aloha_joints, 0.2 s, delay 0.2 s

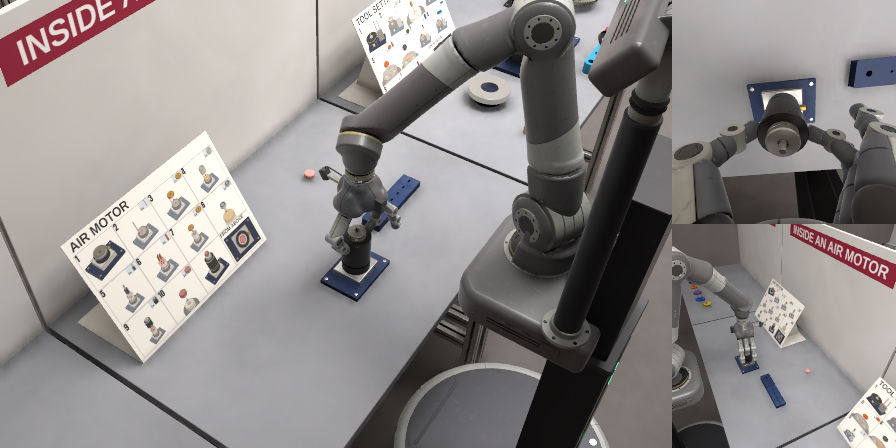R joints 24 11 47 131 -26 49 118, 416 133 116, 0 -1 -100, -13 -99 1, 57, tips 0 -42 168, 30 94 176, 0 38 167, -30 95 176. Torso joints 750. Base. Camera -190 1100 1311, 40 -58 -71, -82 -57 1
[0.415, 0.199, 0.827, 2.287, -0.451, 0.853, 2.054, 0.37, 0.000, -0.042, 0.168, 0.030, 0.094, 0.176, 0.000, 0.038, 0.167, -0.030, 0.095, 0.176, 0.750, 0.000, 0.000, 0.000]

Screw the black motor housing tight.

[0.299, 0.172, 0.696, 2.291, -0.388, 0.841, 2.679, 0.28, 0.000, -0.024, 0.162, 0.030, 0.094, 0.176, 0.000, 0.014, 0.160, -0.030, 0.095, 0.176, 0.750, 0.000, 0.000, 0.000]
